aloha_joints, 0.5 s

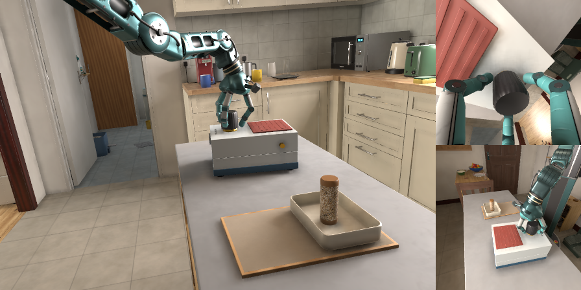R joints -7 48 43 -19 -71 -136, 627 57 955, -19 11 -97, -81 54 22, 62, tips 0 -40 153, 34 20 152, -34 20 152. Torso joints 794. Base. Camera -52 -644 1178, 63 72 -29, 73 -68 -8
[-0.128, 0.835, 0.755, -0.328, -1.243, -2.381, 0.42, 0.000, -0.040, 0.153, 0.034, 0.020, 0.152, -0.034, 0.020, 0.152, 0.794, 0.000, 0.000, 0.000]

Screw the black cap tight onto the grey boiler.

[-0.101, 0.928, 0.565, -0.077, -1.103, -2.941, 0.42, 0.000, -0.039, 0.152, 0.033, 0.019, 0.152, -0.035, 0.020, 0.152, 0.794, 0.000, 0.000, 0.000]
